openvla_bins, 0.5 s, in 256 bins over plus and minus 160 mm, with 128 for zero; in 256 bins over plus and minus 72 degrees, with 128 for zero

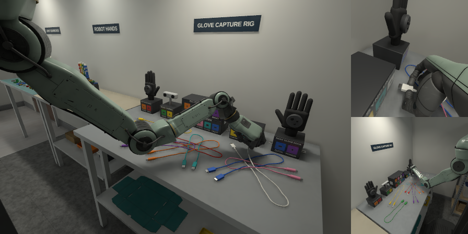R 336 126 808, 23 76 60, 78 23 -59, 3, tips 22 39 129, 26 69 132, 8 54 74, -14 53 67. Base. Camera 467, 1 -92 -40

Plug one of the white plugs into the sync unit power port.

139 123 139 131 128 132 0 128 128 128 128 128 128 128 128 128 128 128 128 128 128 128
